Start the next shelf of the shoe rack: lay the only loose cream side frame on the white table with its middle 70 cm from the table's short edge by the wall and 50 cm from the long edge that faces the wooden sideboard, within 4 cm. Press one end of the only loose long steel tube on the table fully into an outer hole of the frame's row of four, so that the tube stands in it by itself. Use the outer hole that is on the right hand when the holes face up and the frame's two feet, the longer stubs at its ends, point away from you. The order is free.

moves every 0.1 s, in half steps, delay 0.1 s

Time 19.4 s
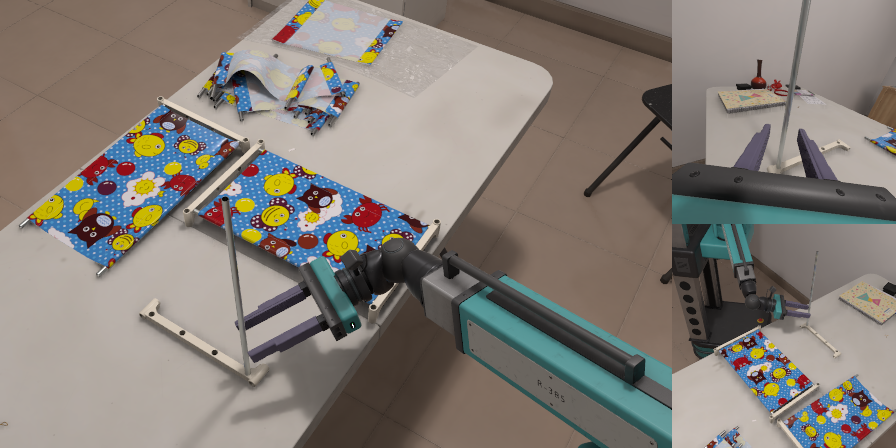C548 R469755415412526460458500591050e544729424

R548482520
R556474526
R556468526
R549466522
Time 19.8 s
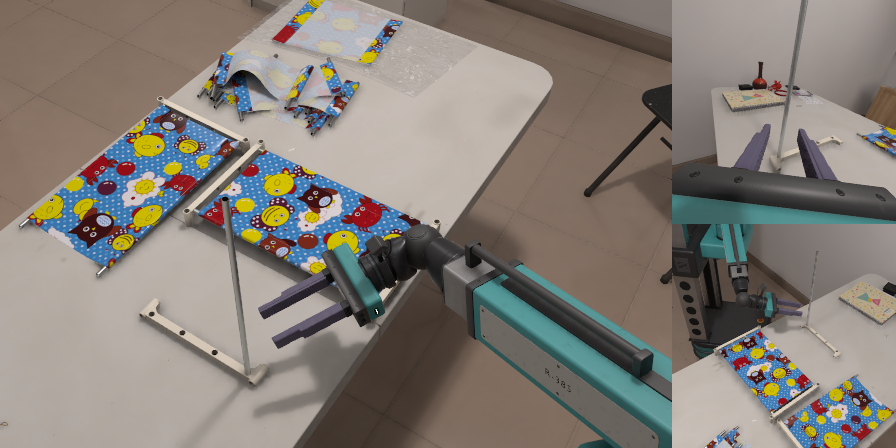C548 R479750420412526460458500591050e552726427

R535470516
R524480510
R511490506
hold
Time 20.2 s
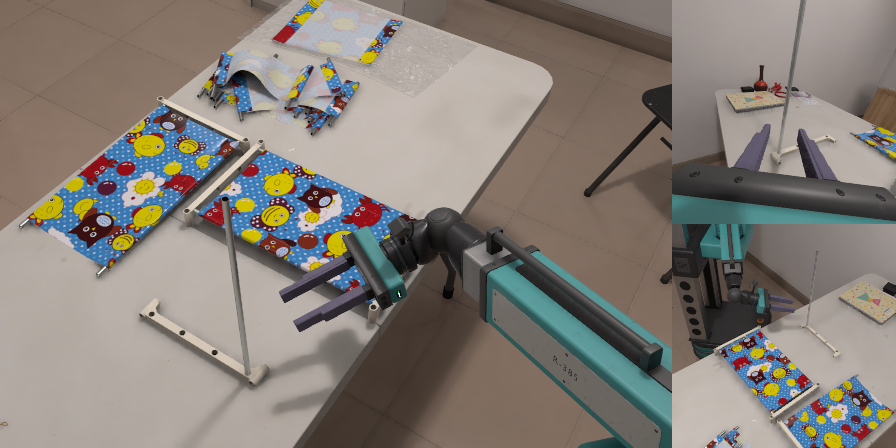C548 R487745423412526460458500591050e559721430

R500500500
hold
hold
hold
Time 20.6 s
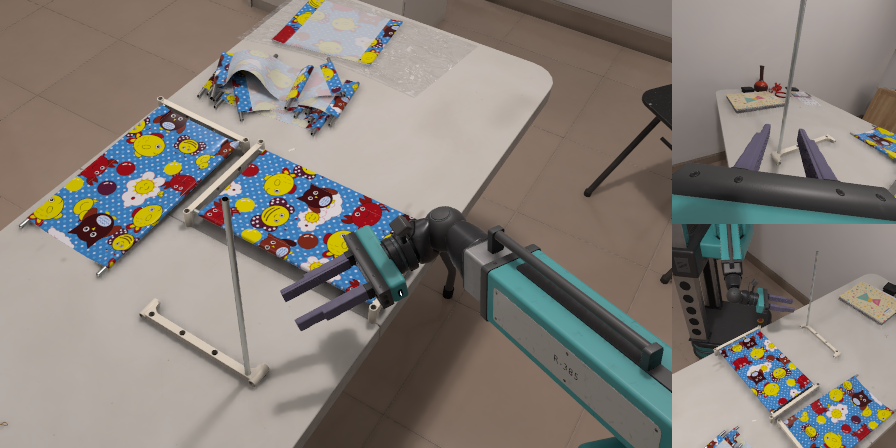C548 R487745423412526460458500591050e560720430

hold
hold
hold
hold
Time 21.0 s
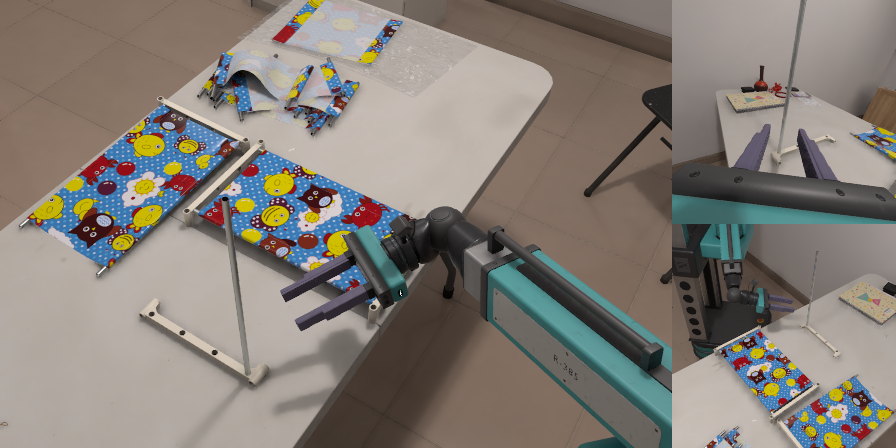C548 R487745423412526460458500591050e560720430

done
